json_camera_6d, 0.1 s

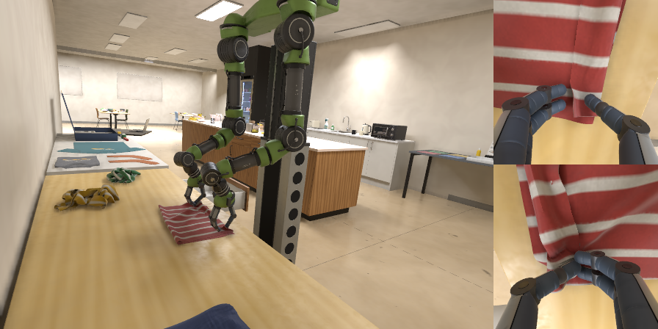R -257 192 1345, -11 98 19, -84 2 -54, 0, tips 0 -2 136, 12 7 141, -12 8 141. L -101 253 1113, -10 98 19, 84 -2 54, 24, tips 0 20 145, 12 -21 146, -12 -21 146. Base. Camera 1309, 7 -98 -21
{"right": {"position": [-0.257, 0.192, 1.345], "rotation": [0.533, 0.221, -0.817, -0.840, 0.016, -0.543], "gripper": 0.000, "thumb": [0.000, -0.002, 0.136], "index": [0.012, 0.007, 0.141], "middle": [-0.012, 0.008, 0.141]}, "left": {"position": [-0.101, 0.253, 1.113], "rotation": [-0.534, -0.211, 0.819, 0.840, -0.017, 0.543], "gripper": 0.024, "thumb": [0.000, 0.020, 0.145], "index": [0.012, -0.021, 0.146], "middle": [-0.012, -0.021, 0.146]}, "base": [0.000, 0.000, 0.000]}

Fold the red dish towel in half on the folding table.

{"right": {"position": [-0.256, 0.192, 1.346], "rotation": [0.532, 0.221, -0.817, -0.840, 0.016, -0.543], "gripper": 0.000, "thumb": [0.000, 0.000, 0.137], "index": [0.012, 0.002, 0.141], "middle": [-0.012, 0.002, 0.141]}, "left": {"position": [-0.098, 0.253, 1.114], "rotation": [-0.534, -0.211, 0.819, 0.840, -0.018, 0.543], "gripper": 0.006, "thumb": [0.000, 0.012, 0.142], "index": [0.012, -0.015, 0.144], "middle": [-0.012, -0.014, 0.144]}, "base": [0.000, 0.000, 0.000]}
